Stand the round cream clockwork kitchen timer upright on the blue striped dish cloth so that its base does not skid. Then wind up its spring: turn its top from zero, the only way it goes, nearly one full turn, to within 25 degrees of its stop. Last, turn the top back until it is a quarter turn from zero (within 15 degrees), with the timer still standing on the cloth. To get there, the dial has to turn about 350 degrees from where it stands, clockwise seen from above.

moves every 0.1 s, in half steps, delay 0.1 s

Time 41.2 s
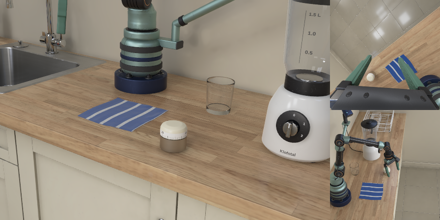C522 R445549483493598483477515596080

hold
R516506500498490501500
R541516502494474507500
R567526503489458510500
R588536502484446512500
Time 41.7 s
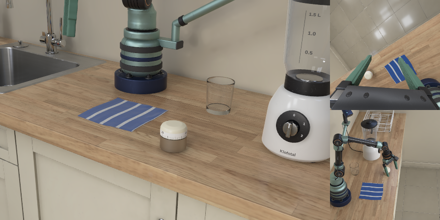C522 R451551483493598479464517592080

R599540501483438516500
R603542500483436516500
R606544499481436516500
R608546497481436516500
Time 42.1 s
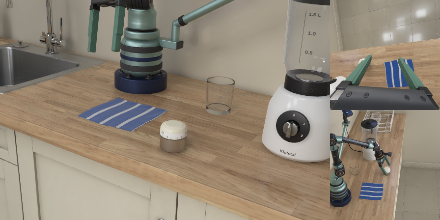C522 R472560484494593464425520564080

R609548495481438516500
R607550493481440516500
R604556488482442514500
R602562483482446514500
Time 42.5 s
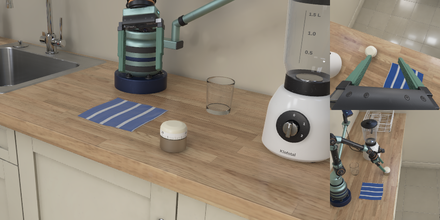C522 R493571483503587450403515520080

R584560481485458510500
R561554479488472507500
R540542480493484502500
R521528483498494501500
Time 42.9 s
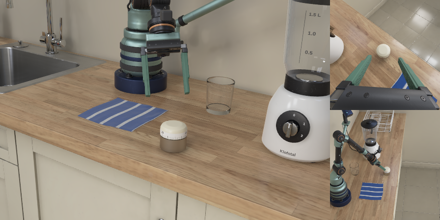C522 R508583478512582444401508492080

R511516490500498500500
R505506497
hold
hold
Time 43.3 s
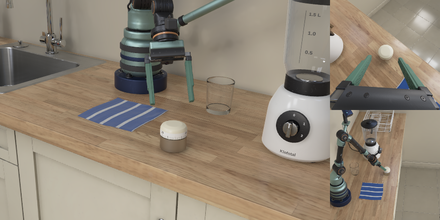C522 R510586476512582444401508490080

R501506496
R504538478
R507568458
R507570456
R505556464
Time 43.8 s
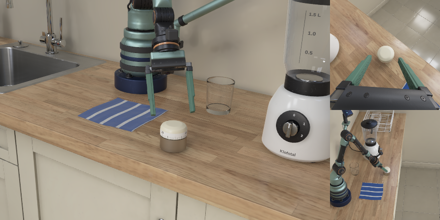C522 R511594472512582444401508490080

R505538474
R503524482
R503512490
hold
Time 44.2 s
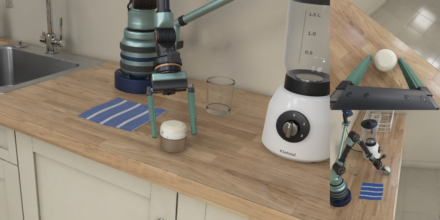C522 R512603466512582444401508490080

R500500500
hold
R500500500500500500478
hold
hold
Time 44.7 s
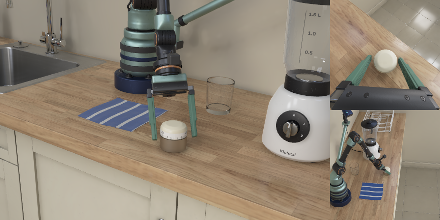C522 R512603465512582444401508490079

hold
R499498502
R495480505
R487460511502504501495
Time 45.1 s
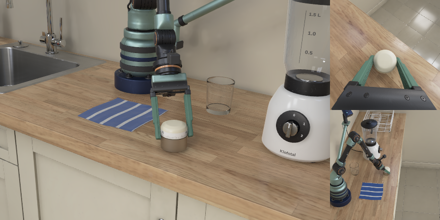C522 R511603466512582444401508490062

R464448528506508500500
R438444546510514501500
R420458562514518502500
R411478570518520503500
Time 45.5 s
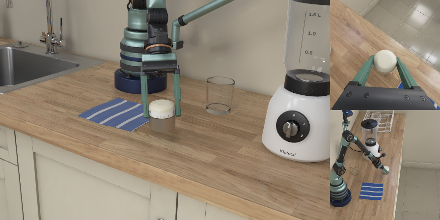C522 R502592473508585448400508498062

R410496576520522501500
R415510579522524502500
R434522572522520502500
R454530558520514501500
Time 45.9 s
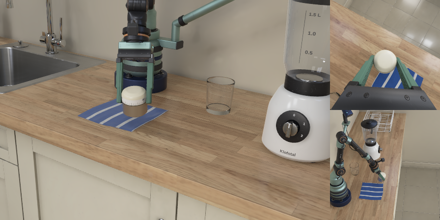C522 R485592490499592460401506515062

R472528542516508500500
R487522526510504501500
R495512513506502500500
hold
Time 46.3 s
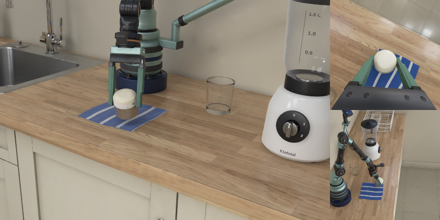C522 R480597497498595470402504521062

R500500500
hold
R500502500
R501510504
R501520511
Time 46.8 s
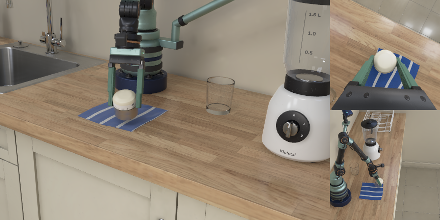C522 R480598498498596471402504521062

R501522519504500499500
R502520525508500500500
R501514521508500500500
R502510517508500500500
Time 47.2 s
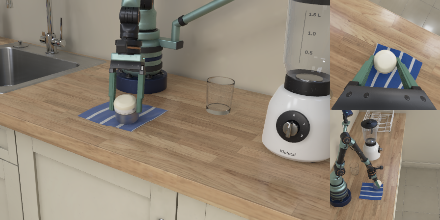C522 R481602502498597474402504521062

R499508510506500500500
hold
R499502502
hold
R499502502502500501519
hold
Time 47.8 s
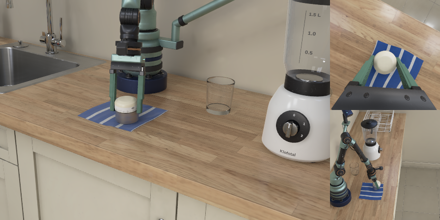C522 R481603503498597477402503521061

hold
R500502500500500500500
R501500498502500501500
R502492501511500499500
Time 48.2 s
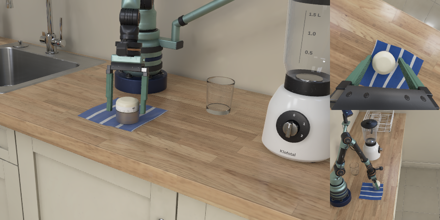C522 R481603504498597477402503521080

R501484504521500499500
R501480504525500498500
R501482504525500498500
R501486504519500499500
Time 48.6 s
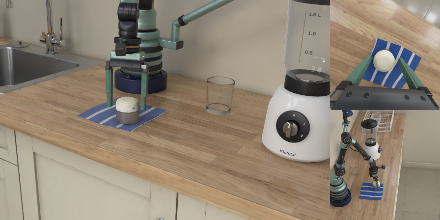C522 R481600504499600492402501522080

R499492502513500499500
hold
hold
R499500502
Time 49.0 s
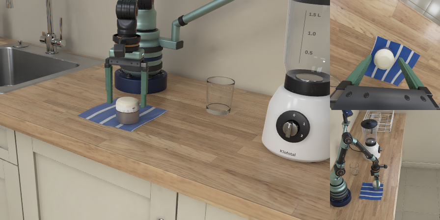C522 R481599505500600500402500522080

hold
hold
R504502501500498500500
R505506503
hold
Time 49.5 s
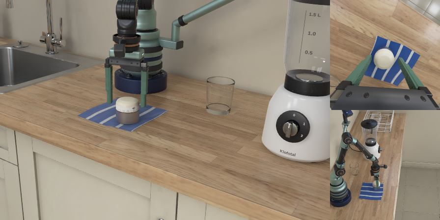C522 R481599505500600500402500521080

R501502502
hold
hold
R500500500500500500469
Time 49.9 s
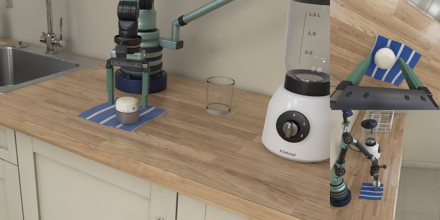C522 R482600505500600500402500521080

hold
hold
hold
hold
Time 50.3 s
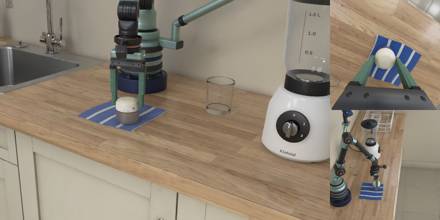C522 R482600505500600500402500521061

R500504500
R499508502
R499510502
R499512502500506500500
R499512502500542500500
R499512502500580500500
R499512502500598500500
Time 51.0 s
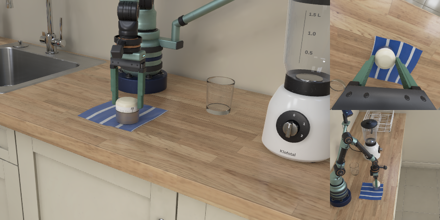C522 R482600505500600500409500540061

R499512502500602500500
R499512502500602500500
R499512504500602500500
R499512504500604500500
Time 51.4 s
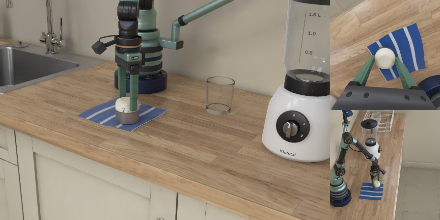C522 R482600505500600500460500592061

R499512504500604500500
R501512502500602500500
R501512504500602500500
R499512504500602500500
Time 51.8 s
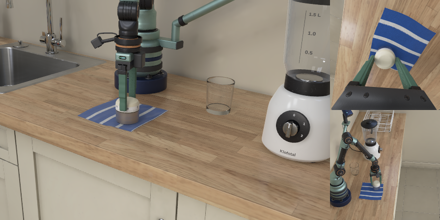C522 R482600505500600500534500594061

R499512504500602500500
R501512504500602500500
R501512504500604500500
R499512504500604500500
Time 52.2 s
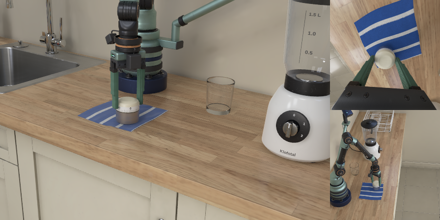C522 R482600505500600500589500545061

R499512504500600500500
R501512504500586500500
R501512504500566500500
R501512504500538500500
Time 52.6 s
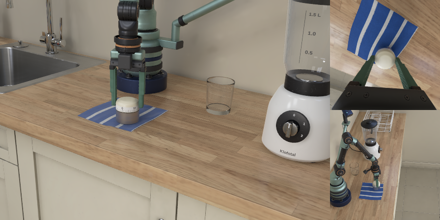C522 R482600505500600500598500480061

hold
hold
R501512504500542500500
R501512504500582500500
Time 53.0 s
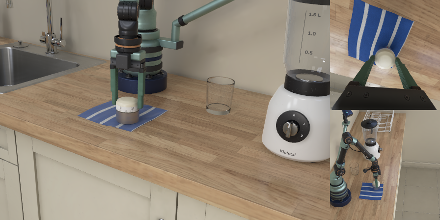C522 R482600505500600500594500466061

R501512504500596500500
R501512504500598500500
R501512504500598500500
R501512504500598500500
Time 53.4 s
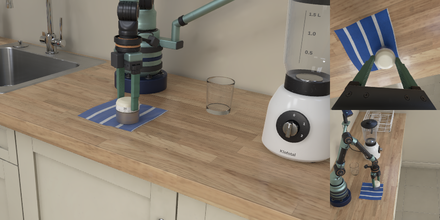C522 R481600505500600500549500413061

R501512504500598500500
R501512504500598500500
R501512502500598500500
R501512502500598500500
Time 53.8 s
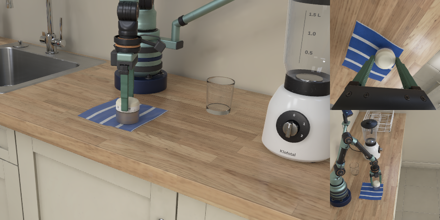C522 R481600505500600500480500402061

R501512502500598500500
R501512502500598500500
R501512502500598500500
R501512502500596500500
